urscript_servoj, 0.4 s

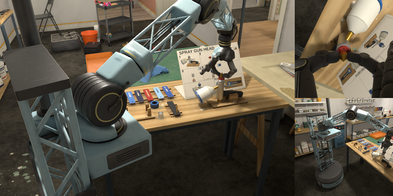R joints -9 61 23 62 -23 61 -74, 872 299 976, -1 0 -100, -28 96 1, 13, tips 0 -20 157, 30 109 170, 0 16 160, -30 106 171. Torso joints 592. Base. Camera -149 -696 1628, 42 76 -49, 87 -50 -4
servoj([-0.1523, 1.0603, 0.4086, 1.0876, -0.3990, 1.0704, -1.2901])
rq_move(233)
set_thumb([0.000, -0.020, 0.157])
set_index([0.030, 0.109, 0.170])
set_middle([0.000, 0.016, 0.160])
set_ring([-0.030, 0.106, 0.171])
set_torso([0.592])
set_base([0.000, 0.000, 0.0000])

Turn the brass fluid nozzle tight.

servoj([-0.2289, 1.0444, 0.2491, 1.0739, -0.2396, 1.0601, -0.6115])
rq_move(255)
set_thumb([0.000, -0.017, 0.155])
set_middle([0.000, 0.009, 0.157])
set_ring([-0.030, 0.099, 0.175])
set_base([0.000, 0.000, -0.0003])
